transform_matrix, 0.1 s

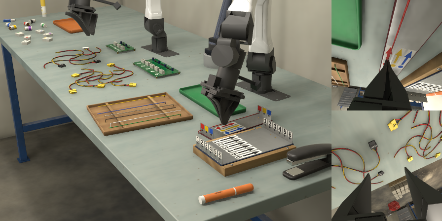R 353 -320 941, 32 19 -93, 19 95 26, 75. L 334 448 839, 39 -1 -92, 2 100 0, 1. Camera 1158 1429 1406, -50 -78 -38, -83 55 -3
right matrix: -0.928 0.195 0.319 0.353 0.263 0.947 0.186 -0.320 -0.265 0.256 -0.929 0.941; gripper: 0.075
left matrix: -0.922 0.017 0.387 0.334 0.016 1.000 -0.005 0.448 -0.387 0.001 -0.922 0.839; gripper: 0.001

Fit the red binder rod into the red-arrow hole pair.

right matrix: -0.928 0.195 0.319 0.353 0.263 0.947 0.186 -0.321 -0.265 0.256 -0.929 0.941
left matrix: -0.921 0.017 0.389 0.330 0.016 1.000 -0.005 0.449 -0.389 0.002 -0.921 0.838; gripper: 0.000
